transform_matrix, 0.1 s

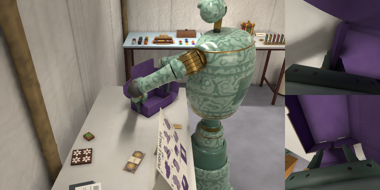R 426 -54 90, 0 1 -100, 100 -3 0, 63. L 436 198 27, 1 0 -100, -4 -100 0, 13. Base. Camera -538 1195 982, 59 -62 -51, -74 -68 -3
right matrix: 0.031 1.000 0.002 0.426 0.999 -0.031 0.014 -0.054 0.015 0.002 -1.000 0.090; gripper: 0.063
left matrix: 0.999 -0.040 0.006 0.436 -0.040 -0.999 0.002 0.198 0.006 -0.002 -1.000 0.027; gripper: 0.013
base: 0.000 0.000 0.000

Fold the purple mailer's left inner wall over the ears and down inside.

right matrix: 0.033 0.999 -0.004 0.425 0.999 -0.033 0.009 -0.056 0.009 -0.004 -1.000 0.082; gripper: 0.064
left matrix: 0.999 -0.041 0.000 0.437 -0.041 -0.999 -0.001 0.199 0.000 0.001 -1.000 0.025; gripper: 0.009
